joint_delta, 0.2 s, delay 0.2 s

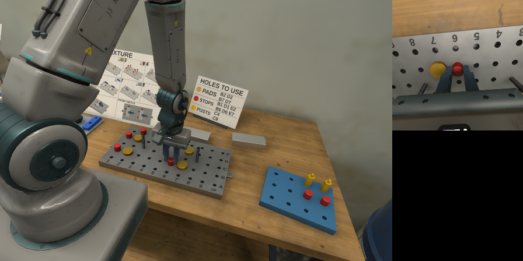R joints 19 34 0 138 3 7 -22, 373 -112 51, 1 0 -100, 1 100 0, 22. Torso joints 592. Base. Camera -131 -283 552, 80 15 -58, 25 -96 9

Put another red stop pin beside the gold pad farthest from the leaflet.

R500501500500500498500514 B500500500
